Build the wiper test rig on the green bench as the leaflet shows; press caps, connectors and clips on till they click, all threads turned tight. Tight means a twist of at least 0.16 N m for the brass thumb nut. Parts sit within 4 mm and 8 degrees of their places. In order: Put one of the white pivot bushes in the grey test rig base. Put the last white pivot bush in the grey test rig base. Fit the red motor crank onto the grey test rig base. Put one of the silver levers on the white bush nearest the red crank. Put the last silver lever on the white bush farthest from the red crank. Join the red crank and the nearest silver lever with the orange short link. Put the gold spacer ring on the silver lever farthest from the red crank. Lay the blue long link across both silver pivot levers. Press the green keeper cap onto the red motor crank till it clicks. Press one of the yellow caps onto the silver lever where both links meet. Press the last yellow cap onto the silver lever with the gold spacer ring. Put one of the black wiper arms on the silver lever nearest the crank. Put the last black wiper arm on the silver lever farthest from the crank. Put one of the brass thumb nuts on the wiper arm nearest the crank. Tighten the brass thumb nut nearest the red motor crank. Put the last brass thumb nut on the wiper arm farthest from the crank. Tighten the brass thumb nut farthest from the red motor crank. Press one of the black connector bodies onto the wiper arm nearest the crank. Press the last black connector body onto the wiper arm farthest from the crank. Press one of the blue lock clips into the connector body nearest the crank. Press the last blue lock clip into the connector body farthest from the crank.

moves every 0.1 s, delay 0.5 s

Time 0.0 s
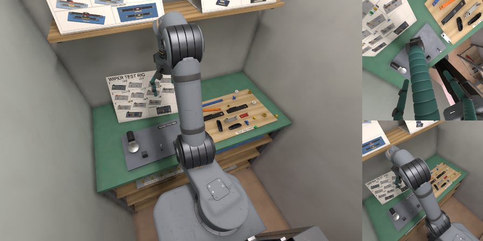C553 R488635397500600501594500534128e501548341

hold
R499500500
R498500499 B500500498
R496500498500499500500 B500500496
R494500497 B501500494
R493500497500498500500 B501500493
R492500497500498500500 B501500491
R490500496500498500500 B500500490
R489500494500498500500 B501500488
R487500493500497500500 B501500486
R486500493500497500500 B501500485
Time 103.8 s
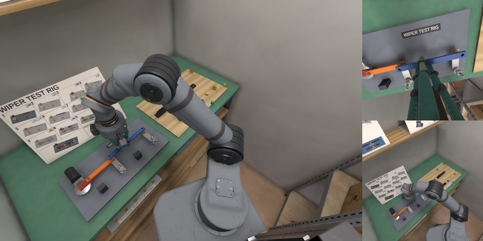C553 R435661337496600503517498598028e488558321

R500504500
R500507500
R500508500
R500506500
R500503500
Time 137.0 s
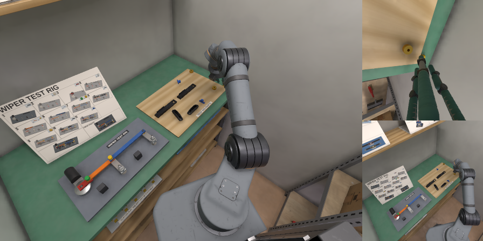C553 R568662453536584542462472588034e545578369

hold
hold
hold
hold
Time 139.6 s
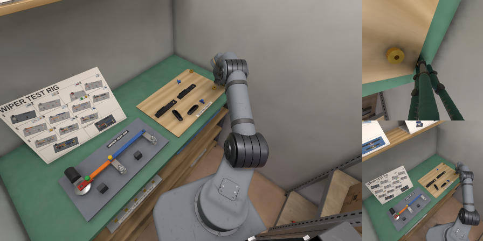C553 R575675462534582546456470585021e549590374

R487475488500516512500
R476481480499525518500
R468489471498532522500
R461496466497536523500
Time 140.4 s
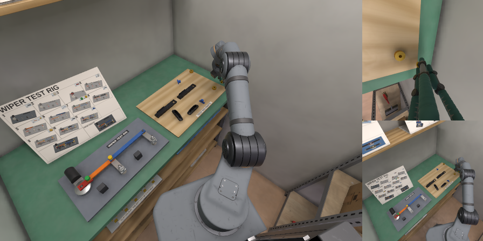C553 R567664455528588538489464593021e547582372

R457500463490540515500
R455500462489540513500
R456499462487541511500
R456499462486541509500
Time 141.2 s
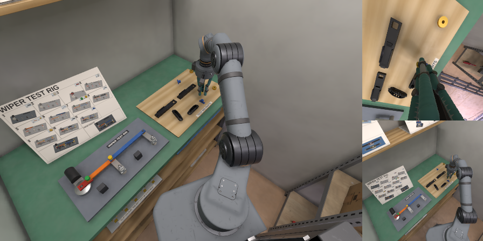C553 R528662422499600499595501532021e536571367

R457498463479537500500
R457499464479536498500
R461499466478534496500
R468502471479530495500e491508503
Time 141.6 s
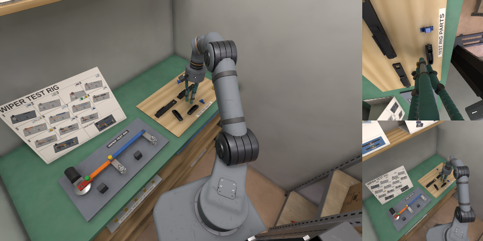C553 R512662408486598483597510479021e532570366

R475507478482525496500
R484511485488516498500
R490514491495507499500
R493516495499502499500
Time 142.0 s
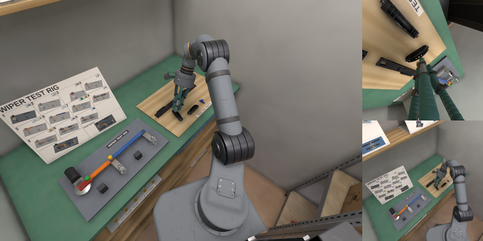C553 R491661390471588463566490425021e524570367

R496518496
R498516499
R500513500
R500507500
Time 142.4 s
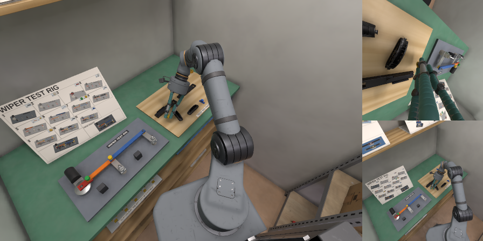C553 R483665383464582455544472415021e522574368

R500502500500500500511
hold
hold
hold
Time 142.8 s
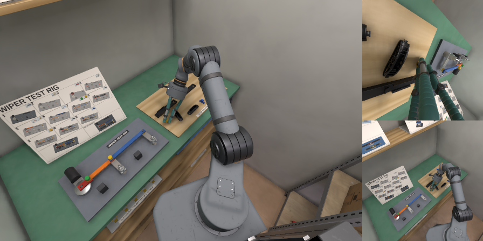C553 R482672382465582455544472415021e520577370

hold
hold
R500493500
R500486499501500500500
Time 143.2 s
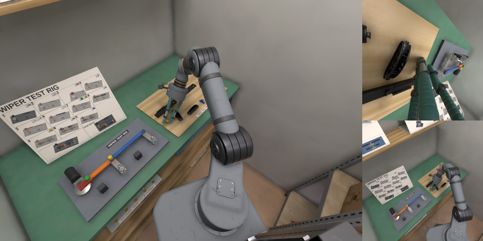C553 R482673382465582455544472415029e520578370

R499485498506497499500
R498489497511493497500
R498493497516488495500
R499496499520485493503
R500497499521484491500
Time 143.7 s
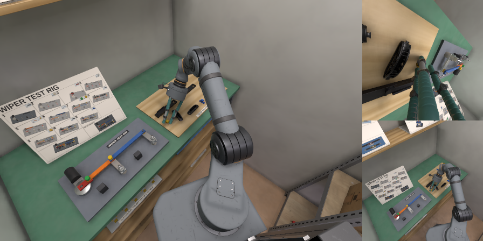C553 R482672382465582455544472415032e521577370

R499497498521483490500
R499498498520483489500
R498498498519483488500
R498499498518483486500
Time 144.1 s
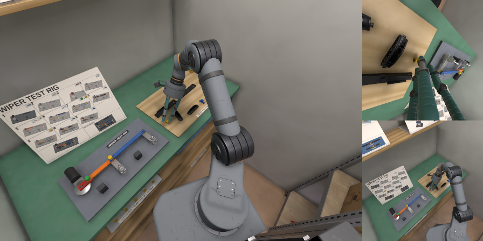C553 R481667381474591468554486417032e517564359

R498499497517483485500
R497499497516482484500
R497499496515483483500e474503480
R497499496515484481500
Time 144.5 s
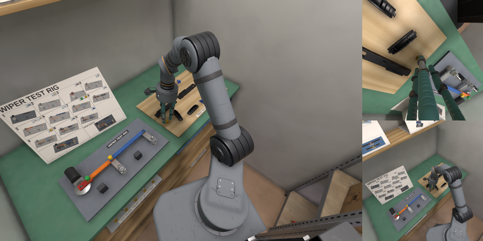C553 R481666381494600494572500431035e510555345

R498499497515485480500
R497499496513485479500
R497499496512486480500
R498498498510490484500
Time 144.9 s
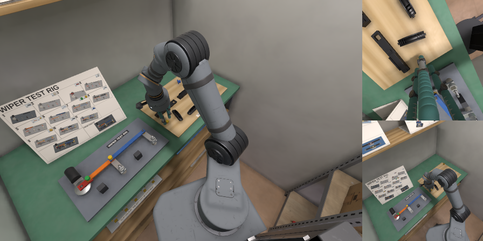C553 R479665379514597520588497452035e500553336

R500498498507494488500
R500499499
R500500500501499498500
hold
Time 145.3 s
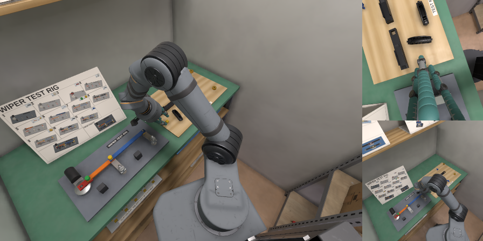C553 R478665377531586541593481470035e489556330

hold
hold
hold
hold
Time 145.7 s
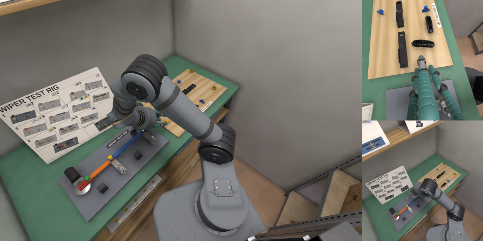C553 R477664376540574554592468477035e479561326

R503505503500501500500
R505511507
R508516511499502500500
R509517512499502500500
R507514510
R505509506
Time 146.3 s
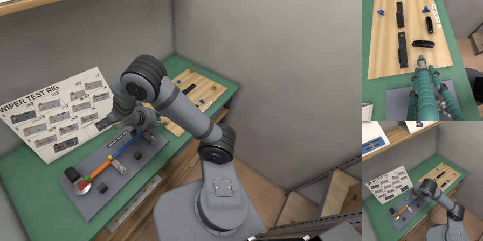C553 R477665376540574554592467477035e479561326

R503504503
hold
hold
hold
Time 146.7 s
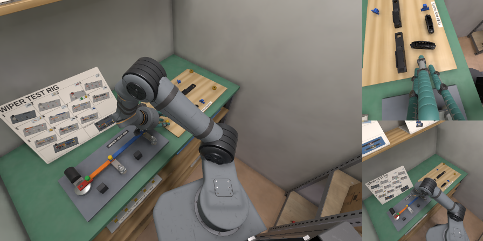C553 R481670380542575552591467475035e478565330

R500502500500500500490
R500502500500500500490
R500502501500500500490
R501501501500500500470
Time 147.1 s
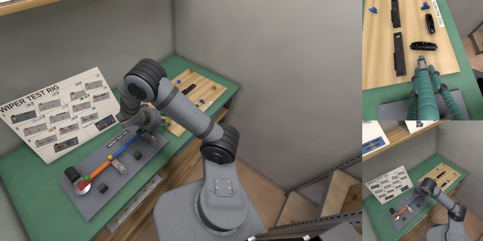C553 R482673382541575552591467475035e478567332

hold
hold
hold
hold
hold
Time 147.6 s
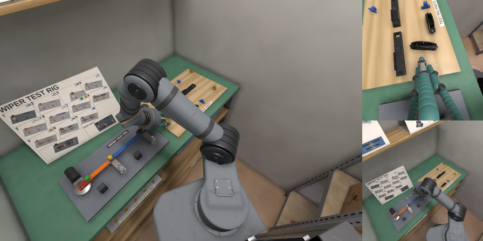C553 R482673382541575552591467475024e478567332

hold
hold
hold
R499492500
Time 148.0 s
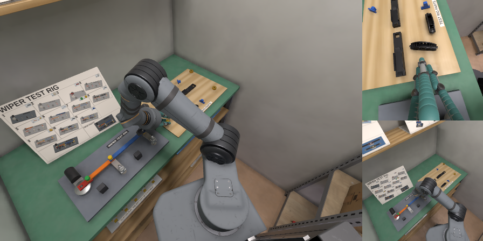C553 R482673382541575552591467475021e478567332

R498486499
R497485498496500503500
R495487496492501507500
R494490495487501510500
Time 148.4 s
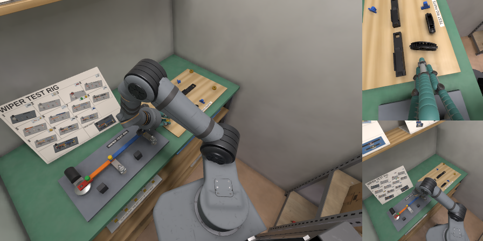C553 R482673382541575552591467475021e478567332

R492492494484501513500
R489492492483501515500
R488493491483501515500
R486493491482500515500
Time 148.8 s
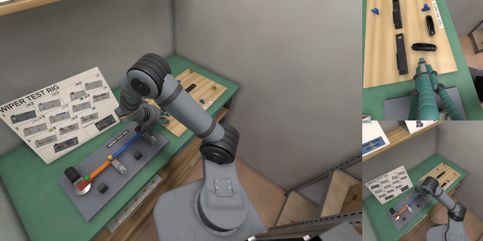C553 R481668382539578549592469476021e481563331

R485493491482500515500
R485494491482501515500
R484493491482501515500
R484493491482500516500
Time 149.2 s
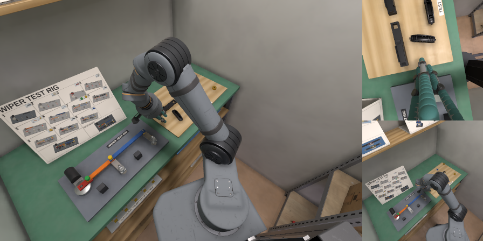C553 R476663378520594527597485481021e496553334

R484493490482500516500
R485492490482501515500
R485491490482501515500
R485492490482501515500
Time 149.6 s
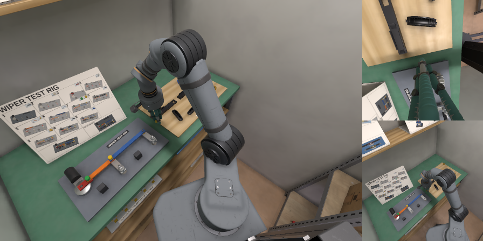C553 R470660374499600501598501482021e504552339

R485492490482500515500
R486492491481500515500
R487493491482501514500
R489497492484501512500
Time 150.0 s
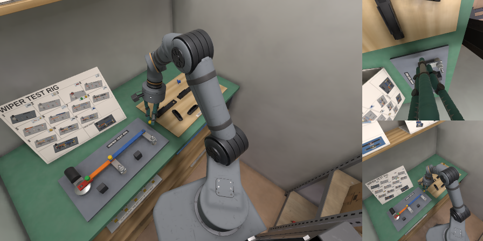C553 R464657370480596479597516480021e507554345

R492501493487501510500
R495507496492501506500
R497510498
R499507498
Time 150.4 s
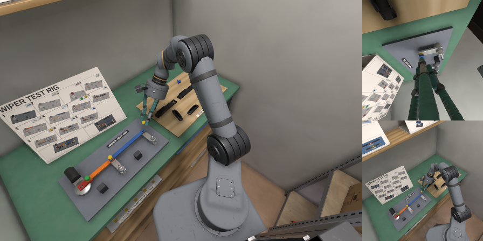C553 R458653366460580455591531474021e510561355

hold
hold
hold
hold
